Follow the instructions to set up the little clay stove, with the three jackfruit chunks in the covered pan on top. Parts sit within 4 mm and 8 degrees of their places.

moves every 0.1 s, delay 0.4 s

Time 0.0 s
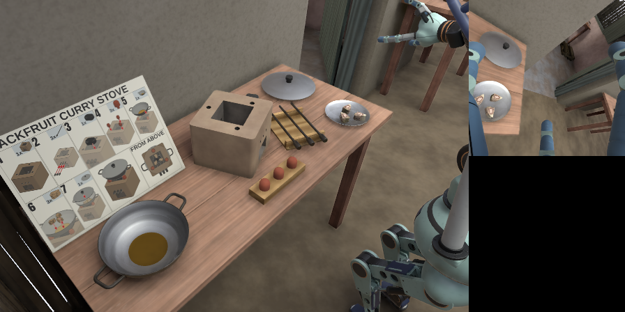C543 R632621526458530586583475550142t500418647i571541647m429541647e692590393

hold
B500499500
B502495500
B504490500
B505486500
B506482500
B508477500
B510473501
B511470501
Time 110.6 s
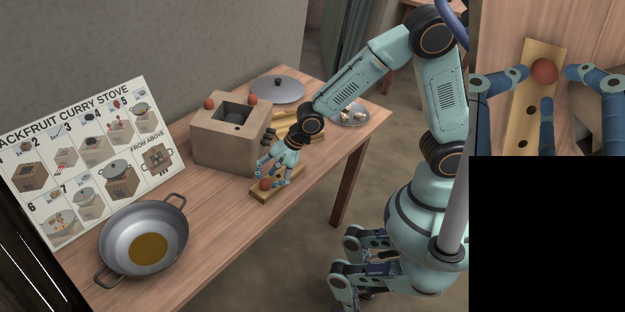C543 R527712447461592497448481583047t500468646i527516647m473516647e611591449

hold
Rt500505500i495497500m505497500
hold
Rm505497500
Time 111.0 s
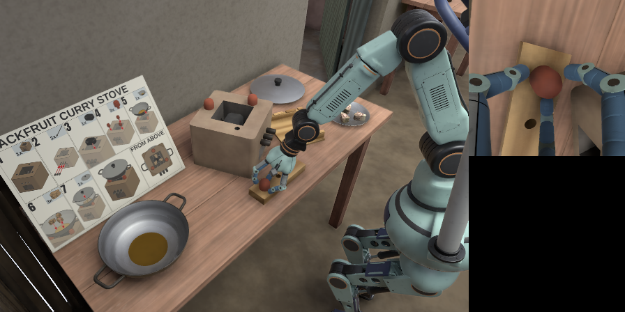C543 R525717447461592497448481583047t500468646i527516647m473515647e606593449

Rt500505500i495497500m505497500
Rt500505500i495497500m505497500
Rt500502500i498499500m505497500
Rt500503499i495497498m505497498
Rt500506497i490494495m509494495
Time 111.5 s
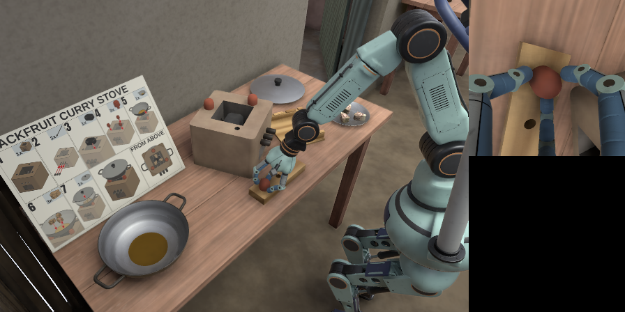C543 R525717447461592497448480583037t500473646i523513647m478513647e606593449

Rt500510496i486492493m513492493
Ri487493494
Rm512493494
hold
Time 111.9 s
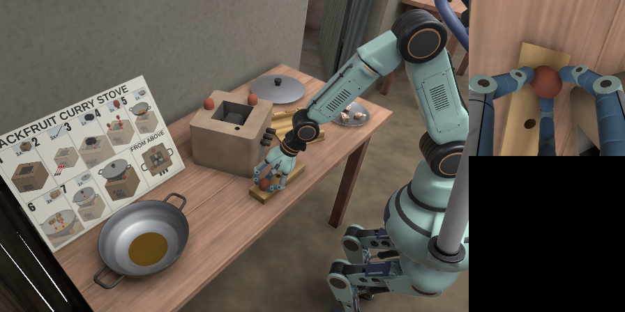C543 R525717447461592497448480583034t500474647i522512647m480512648e606593449

hold
R500488500
R500475500
R499464501500502500500
R496457503500504500500
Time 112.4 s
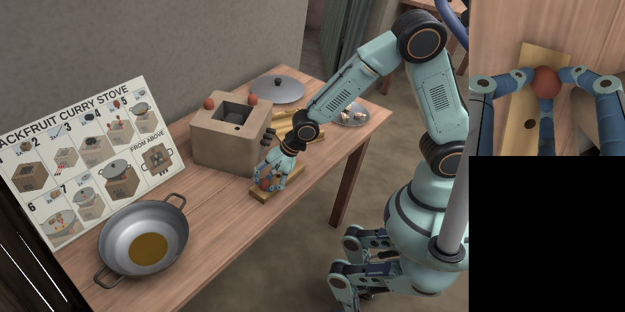C543 R525717447461592497448480583032t500475646i521511646m480511647e606593449

R492453507500506499500
R489451510500507499500
R486451511500507499500
R484452513500506500500
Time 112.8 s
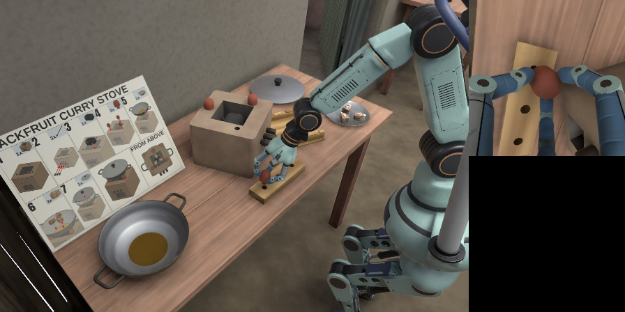C543 R524703448461592499451480585032t500475646i521511646m480511647e615589448

R480457518500507500500
R477463523500507499500
R474474531500507499500
R473484539500508500500
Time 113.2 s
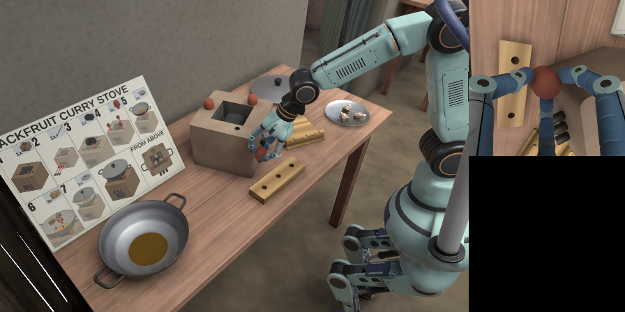C543 R518681453462592503460481589032t500475646i521511646m480511647e621586448

R478495540500507500500
R484501535500506500500
R490506524500505500500
R495509513501503501500
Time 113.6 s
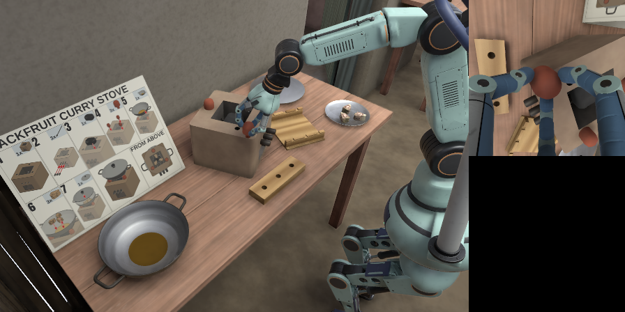C543 R507669466463593507470482594032t500475646i521511646m480511647e614589450

R498506505
R500502501
hold
hold
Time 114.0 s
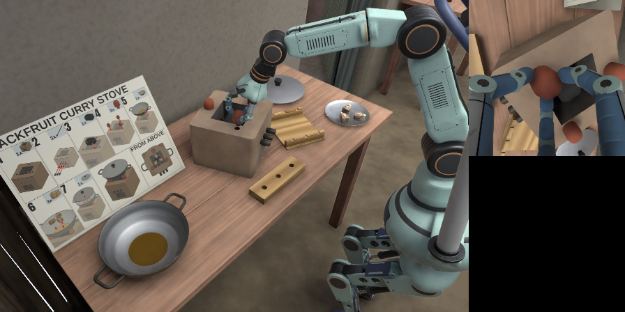C543 R503670477464593509476482596032t500475646i521511646m480511647e608593453

R500501500
R501503500
R501505500
R501505500
R501505500
R500505500
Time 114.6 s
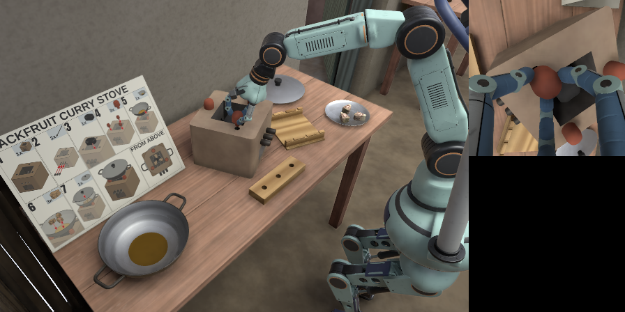C543 R502672478464593510477481595032t500475646i521511646m480511647e608593453

R500505500
R500505500
R500505501
R500505500
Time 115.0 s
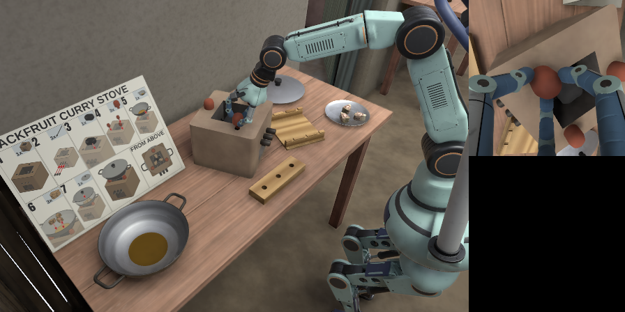C543 R503674478463593510477481595032t500475646i521511646m480511647e608593454

R501505500
R501505500
R500505500
R500505500
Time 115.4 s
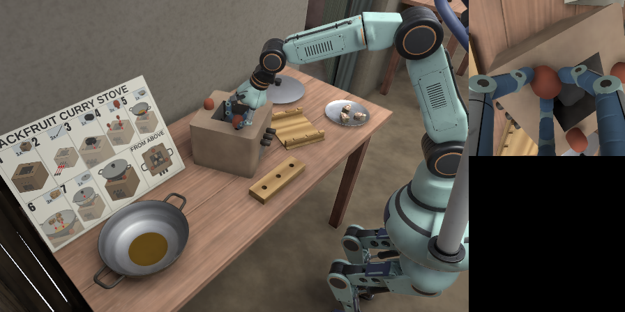C543 R503676478463593510477481595032t500475646i521511646m480511647e607593454

R500505500
R500505500
R500504500
R500500500
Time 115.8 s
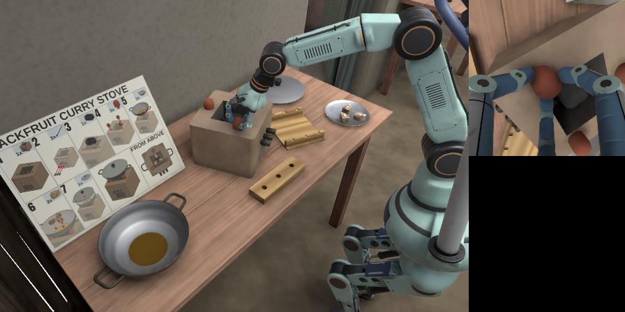C543 R503679478463593510477481595032t500475647i521511646m480511647e606594454

hold
R500500500
hold
hold
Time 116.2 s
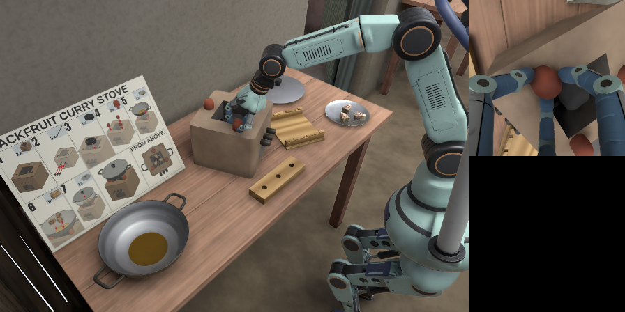C543 R503680478463592510477481595032t500475646i521511646m481511646e606594454

hold
Rt500507497i492496497m507495497
Rt500502499i498499499m502499499
Rt500498500i501501500m499501500
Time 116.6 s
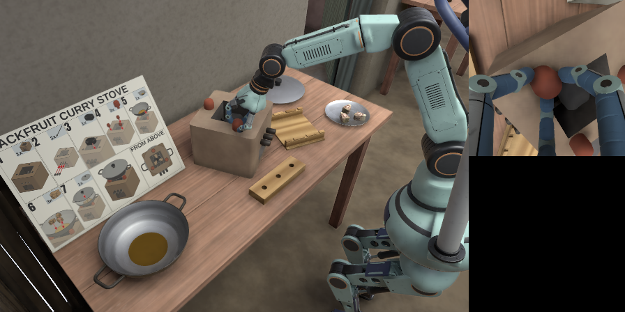C543 R503679478463593510477481595032t500475646i521511646m480511646e606594454

Rt500496500i503502500m497502500
Rt500496500i503502500m496502500
Rt500497500
Rt500499500i502501500m497502500
Ri502501500m498501500
Ri501501500
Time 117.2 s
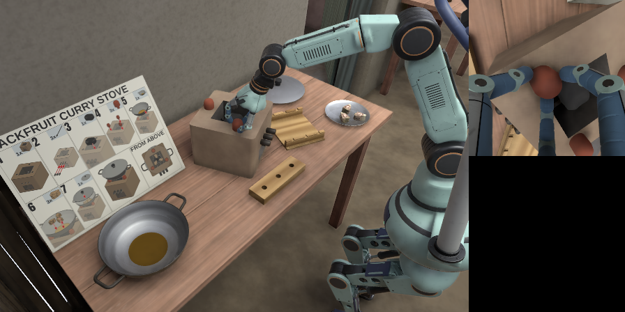C543 R503679478464593510477481595039t500471646i524513647m478513646e606594454

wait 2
R504489499
R507478496t500505500i495498500m504498500
R506476487503496500500
R503482475505493499500i495498500m504498500
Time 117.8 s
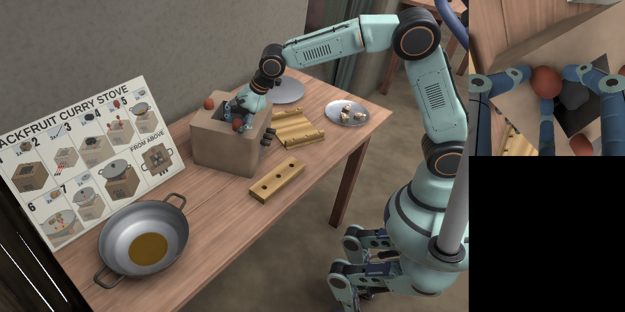C543 R503679478464593510477481595043t500470646i526514647m475515647e606594454

R497491460506492499500t500501500i499499500m501499500
R492499450507491500500t500504499i494496498m506496498
R488506447507490500500t500502500i498499500m502499500
R485511448507491500500t500504499i494496498m506497498
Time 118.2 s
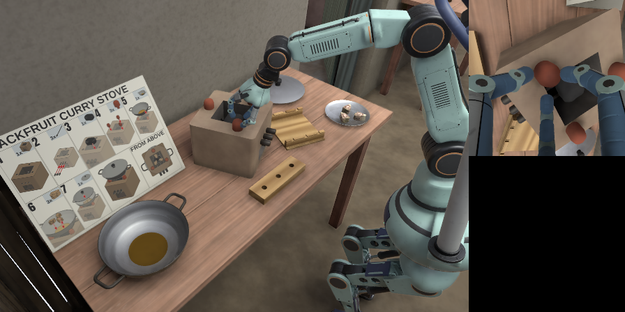C543 R505671472463592511472477593035t500475646i522513647m478513647e611591451

R482515450506491500500t500499501i501500501m499501501
R480518451506491500500t500504499i495497498m505497498
R479520453506491500500t500499501i503502501m498501501
R479521453506491501500
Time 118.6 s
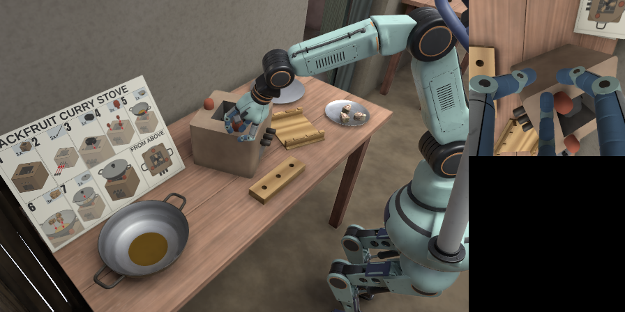C543 R501671453462591516461469587028t500477646i518511646m481511646e610591447

R479521453506491501500t500498501
R479520452507491500500
R480519452507491500500
R481518451506491501500
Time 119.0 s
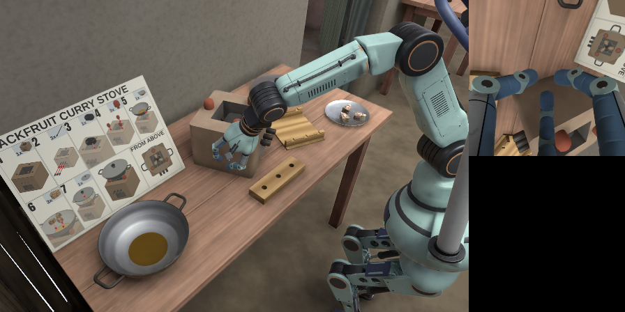C543 R491680429459589520449459576026t500478646i518510646m482510646e597598437

R481517451506491501500
R481517451506491501500
R481517451506491500500
R481517453506491500500
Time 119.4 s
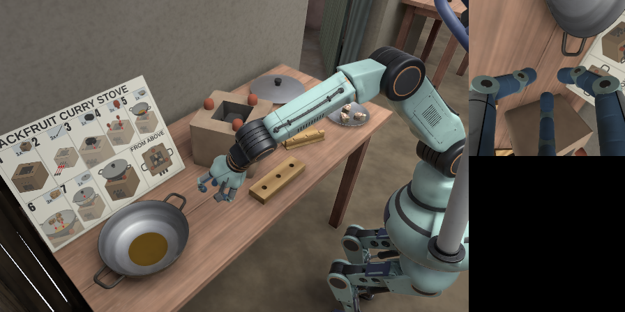C543 R482689408456587523439452563029t500477647i520511646m481511646e586609425

R482518459506492501500
R482519466506492501500
R485517480504494501500
R489514493503496501500
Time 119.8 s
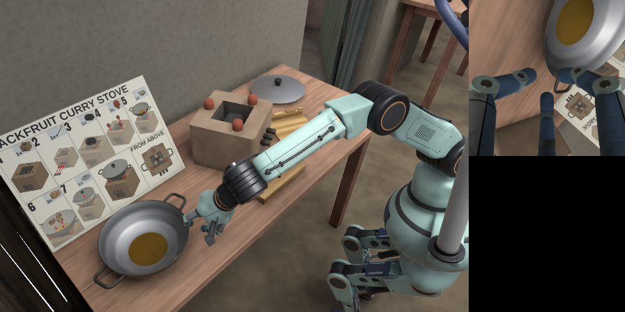C543 R473696387453585526431447550029t500477647i520511646m481511646e578624411

R495507499
hold
hold
hold
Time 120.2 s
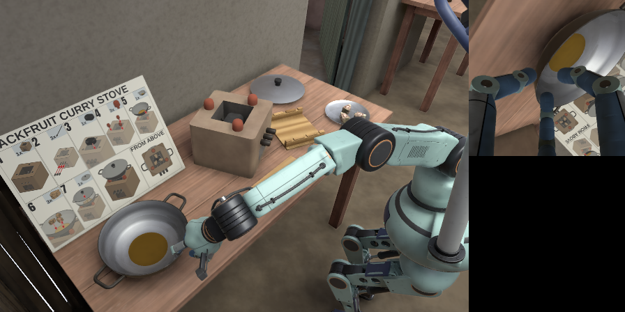C543 R467703377450582527428443540029t500477647i520511646m481511646e573639402

R493509504
R488518507
R487521507
R489519506
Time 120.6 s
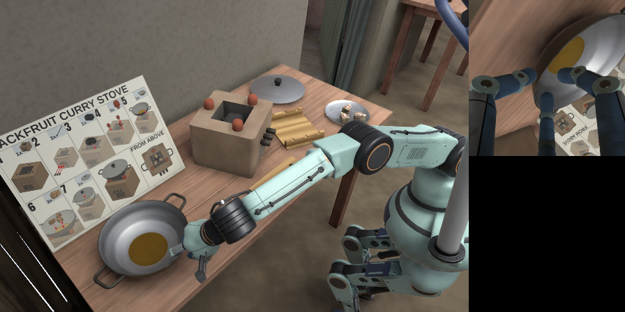C543 R467704377450582527428443539029t500477647i520511646m481511646e573639402

R492516504
R494514503
R495514503
R496512502
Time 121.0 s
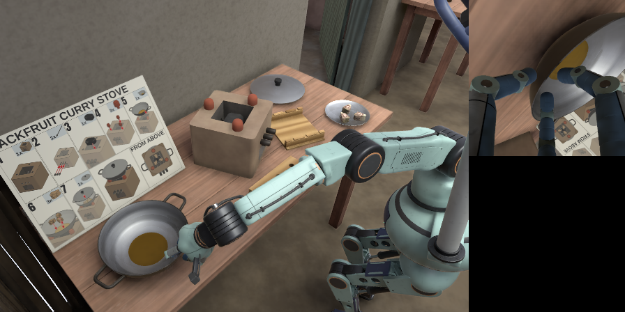C543 R462711379450582527428443539029t500477647i520511646m481511646e570646402

R498507501500499500500
hold
hold
Rt500505500i496498500m504498500
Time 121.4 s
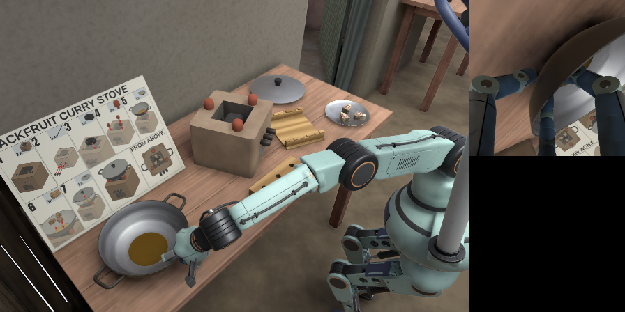C543 R460718381450582527428443539029t500477647i520511646m481511646e568652402

hold
Rt500506500i496498500m504498500
Rt500506500i496497500m504498500
Rt500505500i496497500m504498500
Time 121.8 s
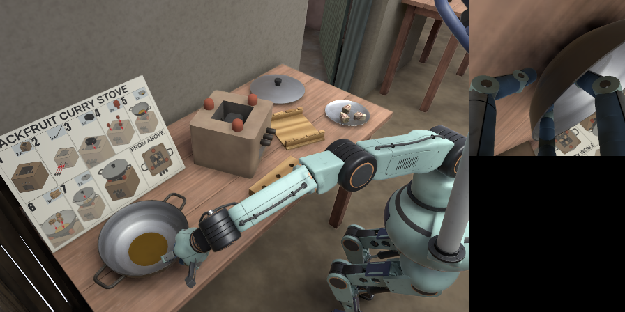C543 R459719381450582527427443539029t500477647i520511646m481511646e568654402

Rt500505500i496497500m504497500
Rt500501500i495498500m504497500
Ri495498500m504497500
Ri495498500m504498500
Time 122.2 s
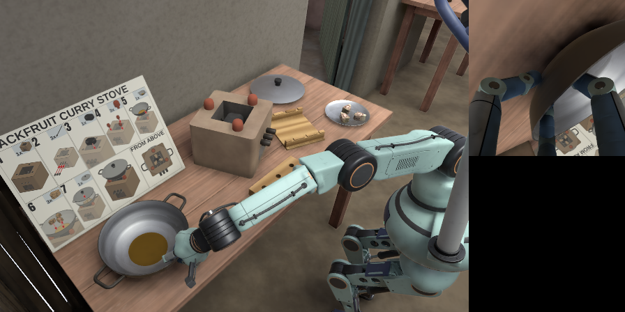C543 R459718381450582527427443539017t500485647i515509647m485509646e568653402

Ri495497500m504498500
Ri495497500m505498500
Ri495497500m505497500
Rt500507497i493496496m506496496
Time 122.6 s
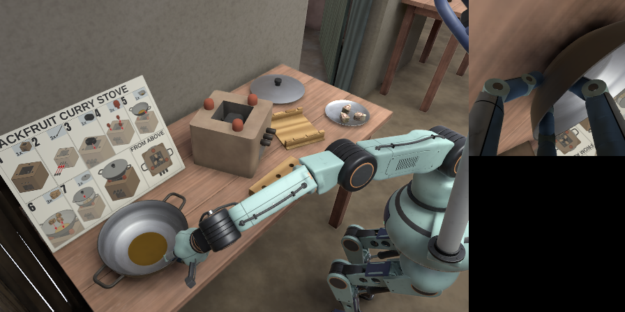C543 R459718381450582527427443539008t500486647i509506647m490505647e568653402

Rt500518491i480488484m520488485
R500501500t500527483i469482470m530483471
Rt500529480i467481466m533482467
Rt500529480i467481467m533482468
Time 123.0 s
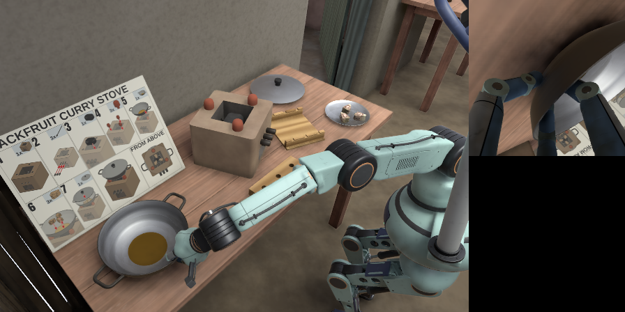C543 R459718381450582527427443539003t500486647i506504648m493504648e568653402

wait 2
R500489500
R501478502
R506467510m532482469
R511460518500499501500
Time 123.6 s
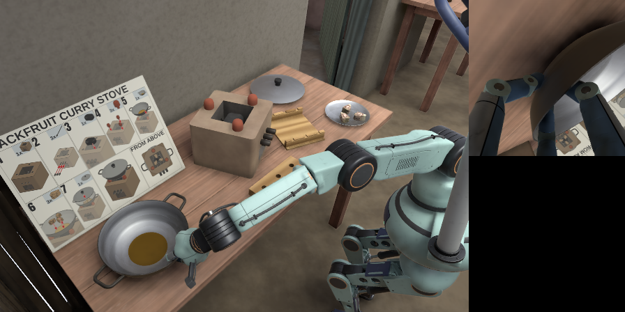C543 R459719381450582527428443539000t500489646i504503646m495503646e568653402

R515457526t500529480m532483470
R518460531501499501500
R519463534501499501500i467481467
R520466535501499501500
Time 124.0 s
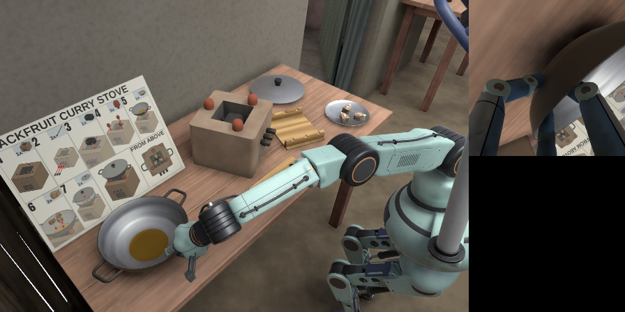C543 R461708384450583526427444539000t500489646i504503646m495502645e570641406

R521468536501499501500
R522470537501499501500i467481466
R522472538500498501500m532484470
R522473540
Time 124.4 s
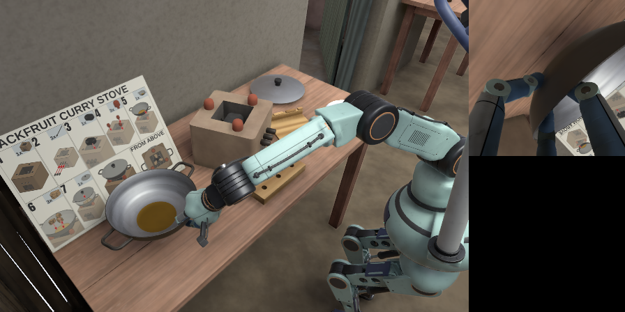C543 R469692397449582525427443537000t500489646i504503646m495502645e579618418

R522474540501499501500
R523475540501499501500m532484471
R524477540501498501500
R524478542
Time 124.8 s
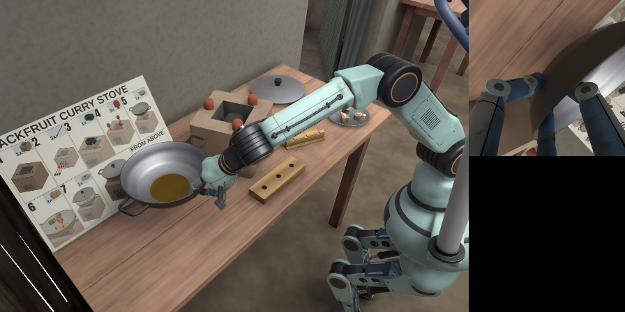C543 R478679414447582524426442535000t500489646i504503646m495502645e591603430

R523480541501499501500
R524481542501498501500i467481465
R525482543501498502500
R525484543
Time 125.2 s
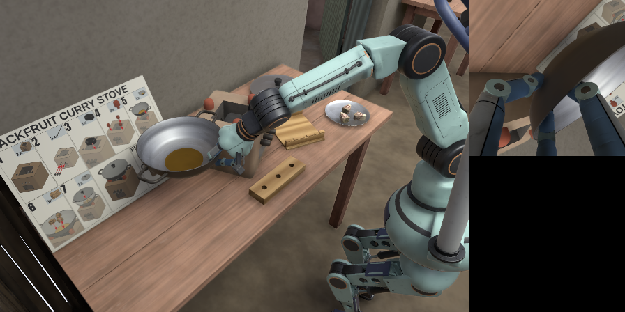C543 R488669432446581523426442533000t500489646i504503646m495502645e605593439

R525486543502499501500
R525487544502498501500m532485472
R526488544
R527491544501499501500
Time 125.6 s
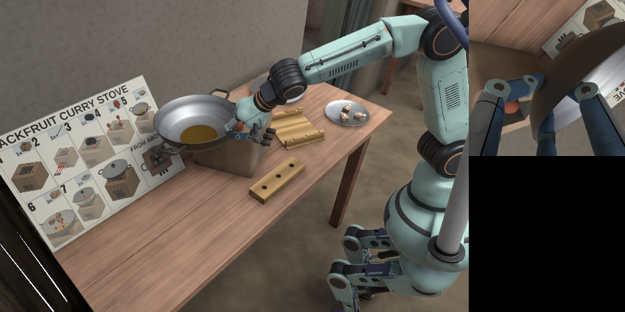C543 R499662450445581521425441531000t500489646i504503646m495502645e619587446

R526494544501498502500i466481465
R526497544
R524503539501499501500
R519510531502499501500i466481464
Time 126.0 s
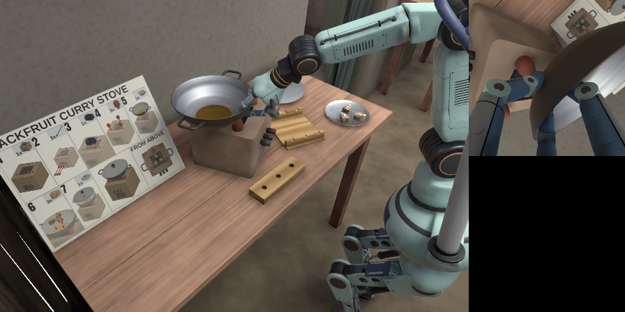C543 R510657470444580520425441528000t500489646i504503646m495502645e630584448

R511514519
R505515509501500501500m532485473
R502509503
hold
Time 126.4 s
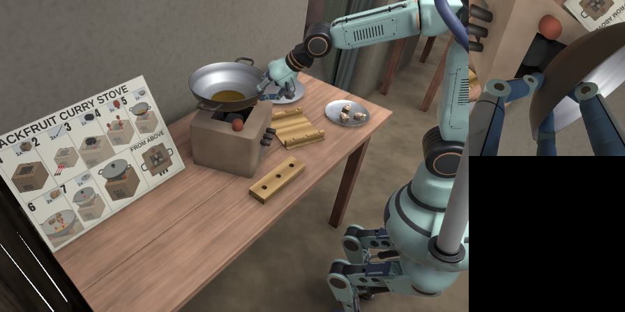C543 R521657487443580519425440526000t500489646i504503646m495502645e636582448

R501499499
Rm532486473
hold
R500499500501500502500
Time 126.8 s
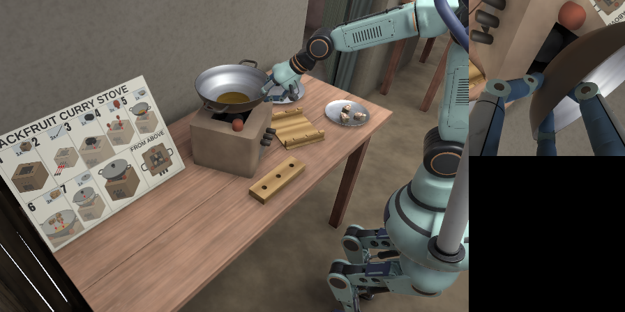C543 R523662491443580519424440526000t500489646i504503645m495502646e635583448

R500503500
R501509501501500502500i466480463
R500512502501500502500
R500510501t499529480
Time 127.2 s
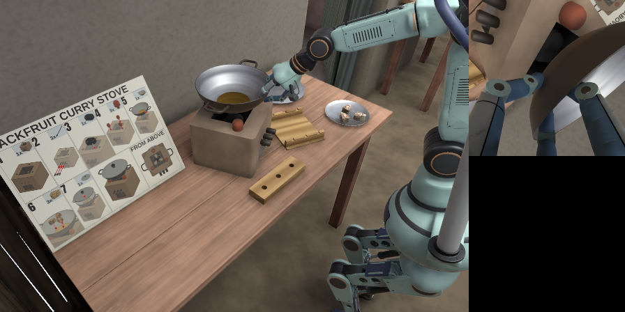C543 R523662491443580519424440525000t500489646i504503645m495503646e635583448

R501508500t499529480
R501505500t499529480m532486474
R500503500t499529480
Rt499529480
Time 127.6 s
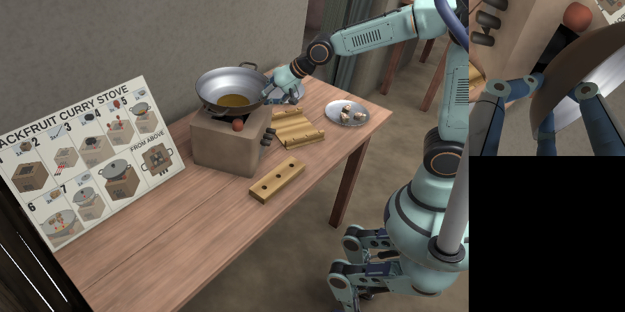C543 R523667492442579520425438525000t500489646i504503645m495503646e633583449

Rt499529480
Rt499529480i466480462
Rt499529480
Rt499529480m532487474
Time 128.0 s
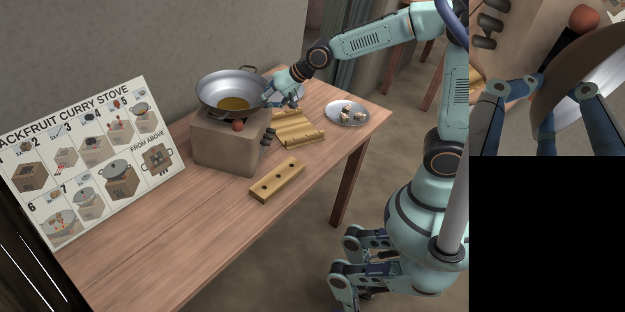C543 R523669492442579520425438525000t500489646i504503646m495503646e633583449

R500500500t500516491i480488484m518493489
R500499500t500499500i499500500m501500500
R499499500t500498500i502501500m498501500
R499499500t500496500i503502500m497502500
R499499500500500500500t500491499i511506499m489506499
Rt500487499i515508499m485508499
R499499500t500491500i513507500m487507500
Rt500498501i507504501m494503501
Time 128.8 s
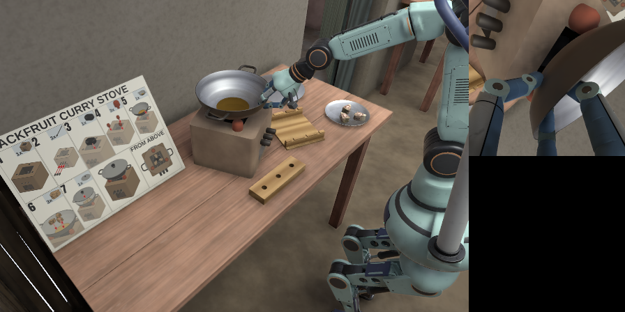C543 R523669492441578520425438525004t500486647i506504647m493504647e633583449

R499499501i502501501
Rt500503500
Rm501500500
Rm501500500
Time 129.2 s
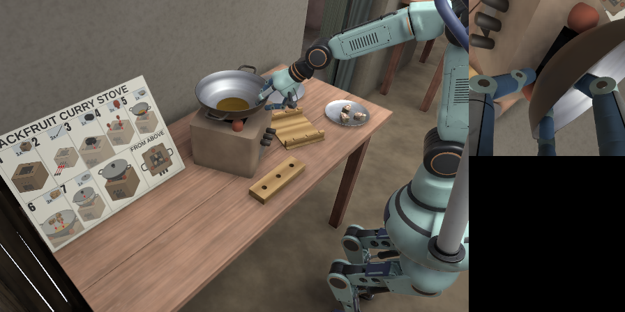C543 R522668492441579520425438525031t500475646i519511646m480511646e633583449

hold
R499500500
hold
R503494499
R509484497
R513477496
